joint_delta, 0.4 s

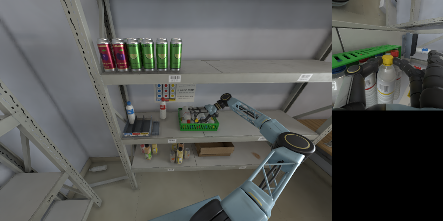R joints 79 80 89 81 -29 83 -75, 689 -282 1043, 10 78 -62, 23 59 78, 22, tips 0 -24 175, 30 111 168, 0 22 177, -30 110 169. Torso joints 481. Base. Head -15 34. Camera 26 179 1651, 80 -22 -56, -27 -96 0

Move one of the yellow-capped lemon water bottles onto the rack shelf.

R573480527583537370625485t500529487i500494504m500456476r500498501 B500500500
